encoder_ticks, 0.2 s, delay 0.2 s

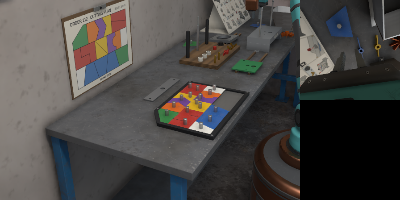R joints 66 29 71 0 80 -141, 415 -800 862, 0 1 -100, -97 26 1, 30. Base. Camera 187 1612 1465, 33 -84 -44, -94 -35 -4
2800,2374,2858,2049,2963,443,30,0,0,2048

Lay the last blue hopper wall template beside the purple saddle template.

2825,2465,2728,2046,2997,419,30,0,0,2048
